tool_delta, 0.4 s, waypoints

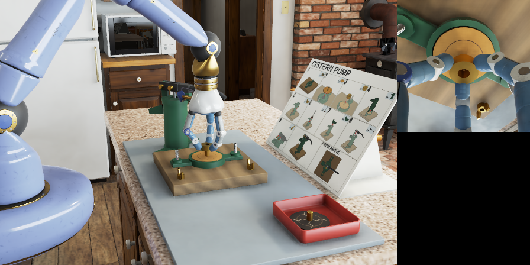R 15 378 1100, 0 100 1, 96 0 29, 26, tips 0 -21 146, 17 11 146, -19 9 146. Base. Camera 1377, 0 30 95, 100 2 0

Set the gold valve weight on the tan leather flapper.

R500499516500498500485t500507497i491495495m511494495 B500500500
